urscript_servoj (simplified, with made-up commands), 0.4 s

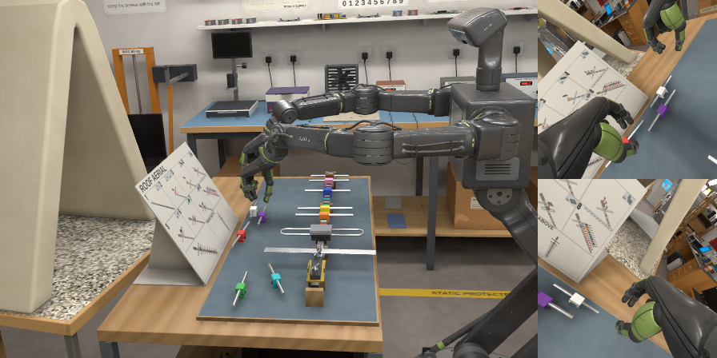R joints 91 19 -92 53 70 -58 39, 707 -140 124, -1 0 -100, 100 3 -1, 32, tips 14 23 125, 23 70 125, 6 70 125, -10 40 66, -22 39 59. L joints 94 24 -98 67 82 -51 24, 659 91 124, 0 -1 -100, -91 41 0, 28, tips 15 -25 124, 24 -69 125, 6 -68 125, -10 -40 66, -21 -39 59. Torso joints 405. Base. Camera 378 1609 683, 15 -94 -31, -99 -14 -5
right: servoj([1.5846, 0.3372, -1.6098, 0.9285, 1.2211, -1.0208, 0.6770])
right: rq_move(169)
right: set_thumb([0.014, 0.023, 0.125])
right: set_index([0.023, 0.070, 0.125])
right: set_middle([0.006, 0.070, 0.125])
right: set_ring([-0.010, 0.040, 0.066])
right: set_little([-0.022, 0.039, 0.059])
left: servoj([1.6374, 0.4204, -1.7039, 1.1687, 1.4256, -0.8875, 0.4157])
left: rq_move(179)
left: set_thumb([0.015, -0.025, 0.124])
left: set_index([0.024, -0.069, 0.125])
left: set_middle([0.006, -0.068, 0.125])
left: set_ring([-0.010, -0.040, 0.066])
left: set_little([-0.021, -0.039, 0.059])
set_torso([0.405])
set_base([0.000, 0.000, 0.0000])

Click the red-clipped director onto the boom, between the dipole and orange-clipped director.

right: servoj([1.5843, 0.3380, -1.6101, 0.9304, 1.2203, -1.0207, 0.6785])
right: set_thumb([0.015, 0.023, 0.125])
right: set_ring([-0.010, 0.040, 0.067])
right: set_little([-0.021, 0.039, 0.059])
left: servoj([1.5753, 0.3436, -1.7838, 0.9142, 1.3391, -0.8402, 0.6179])
left: set_index([0.024, -0.068, 0.126])
left: set_little([-0.021, -0.039, 0.060])
set_base([0.000, 0.000, -0.0001])
